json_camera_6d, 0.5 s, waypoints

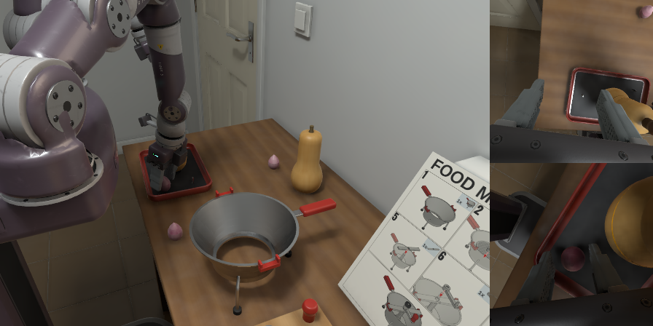R -211 42 954, -25 76 60, 45 -46 77, 47. L -215 -241 1046, 32 74 58, 31 50 -81, 70. Base. Camera 574, 0 -85 -52
{"right": {"position": [-0.211, 0.042, 0.954], "rotation": [-0.859, -0.462, 0.221, 0.445, -0.459, 0.769], "gripper": 0.047}, "left": {"position": [-0.215, -0.241, 1.046], "rotation": [0.894, -0.442, 0.070, 0.310, 0.499, -0.809], "gripper": 0.070}, "base": [0.000, 0.000, 0.000]}

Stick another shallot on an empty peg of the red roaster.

{"right": {"position": [-0.189, 0.039, 0.885], "rotation": [-0.739, -0.515, 0.434, 0.650, -0.378, 0.659], "gripper": 0.047}, "left": {"position": [-0.215, -0.241, 1.045], "rotation": [0.894, -0.443, 0.069, 0.310, 0.500, -0.809], "gripper": 0.070}, "base": [0.000, 0.000, 0.000]}
